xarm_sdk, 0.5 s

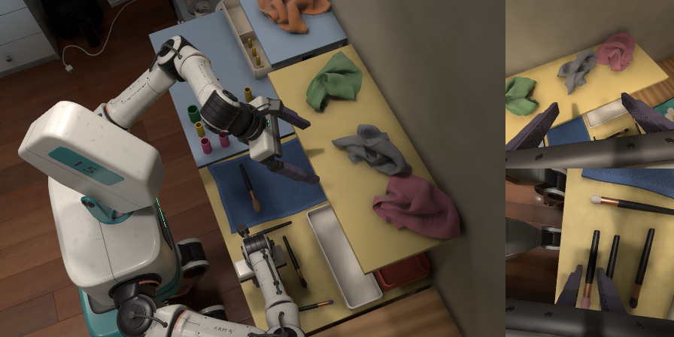R 330 -151 13, 0 0 -100, 100 0 0, 30. L 503 -53 463, 62 -17 -77, -26 -96 0, 128. Base. Camera 267 -600 1515, 9 46 -88, 93 -35 -9
right.set_servo_cartesian([330.2, -150.9, 12.9, -179.9, 0.1, 90.1])
right.set_gripper_position(200)
left.set_servo_cartesian([503.4, -52.7, 463.3, -179.8, -39.9, -15.3])
left.set_gripper_position(850)
base.move(0.0, 0.0, 0.0)

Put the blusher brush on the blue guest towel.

right.set_servo_cartesian([329.9, -150.9, 12.9, -180.0, 0.1, 90.1])
right.set_gripper_position(140)
left.set_servo_cartesian([503.4, -52.6, 463.3, -179.8, -39.9, -15.3])
base.move(-0.1, 0.0, 0.0)
